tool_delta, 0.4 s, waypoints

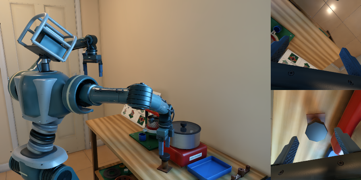R 140 526 969, -1 100 0, 48 0 88, 78. L -268 179 1284, 0 100 0, -87 0 50, 110. Base. Camera 640, 0 22 98, 100 2 0

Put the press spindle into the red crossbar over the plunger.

R496500536500500500500 L500500500 B500500500
